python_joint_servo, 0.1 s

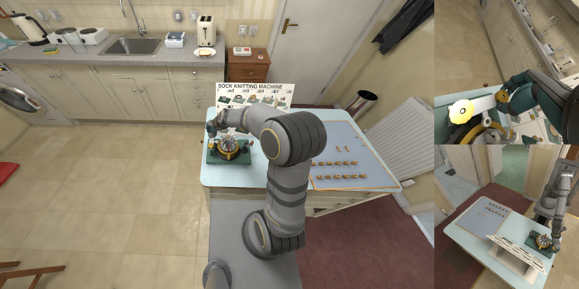R joints -12 21 9 111 24 15 -37, 495 196 122, -1 -1 -100, 82 57 -1, 20, tips 11 23 104, 21 57 106, 5 56 105. Torso joints 537. Base. Camera 12 161 699, 58 1 -81, 2 -100 0
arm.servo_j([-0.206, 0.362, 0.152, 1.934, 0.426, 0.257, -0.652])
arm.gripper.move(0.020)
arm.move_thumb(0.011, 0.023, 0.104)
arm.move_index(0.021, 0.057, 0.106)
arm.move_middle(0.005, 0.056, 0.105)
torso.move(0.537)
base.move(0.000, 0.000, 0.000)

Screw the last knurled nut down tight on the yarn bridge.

arm.servo_j([-0.864, 0.373, -0.463, 1.966, 0.063, 0.212, 0.187])
arm.gripper.move(0.006)
arm.move_thumb(0.016, 0.036, 0.101)
arm.move_index(0.019, 0.049, 0.103)
arm.move_middle(0.005, 0.051, 0.104)
